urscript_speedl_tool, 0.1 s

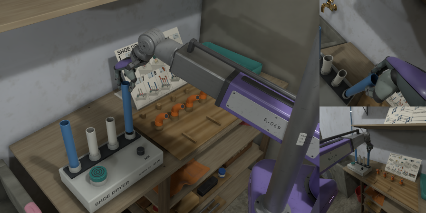R -123 607 935, 0 100 0, -80 0 59, 24, tips 15 26 122, 24 65 122, 6 65 123, -8 29 64, -17 31 56. Base. Camera 918, 0 60 80, 100 0 0

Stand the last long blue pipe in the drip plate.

speedl(in_tool([-0.003, -0.010, 0.013, 0.00, 0.00, 0.00]), a=5)
rq_move(231)
set_thumb([0.000, 0.000, 0.000])
set_index([0.000, 0.000, 0.000])
set_middle([0.000, 0.000, 0.000])
set_ring([0.000, 0.000, 0.000])
set_little([0.000, 0.000, 0.000])
set_base([0.000, 0.000, 0.00])
